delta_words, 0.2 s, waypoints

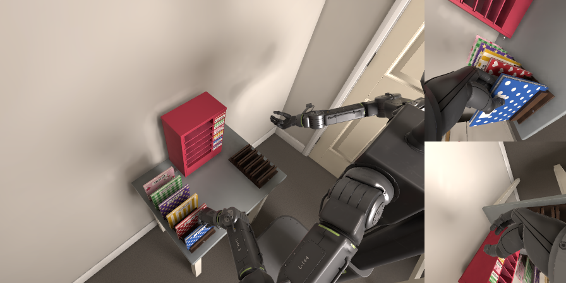R 344 844 813, -91 -14 38, -10 99 11, 29, tips 13 18 105, 20 61 106, 5 60 105, -8 33 55, -18 32 50. L 7 945 299, -25 94 -23, 67 0 -74, 6, tips 14 -28 104, 24 -46 105, 7 -47 105, -8 -34 48, -17 -32 45. Base. Camera 1076, 3 80 60, 100 -4 0

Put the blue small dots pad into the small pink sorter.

R right 0t500500499i500500500m500500500l500500500 L right 0 tipaway 0 close 6t503469485i494514493m497514492r500500499l500500500
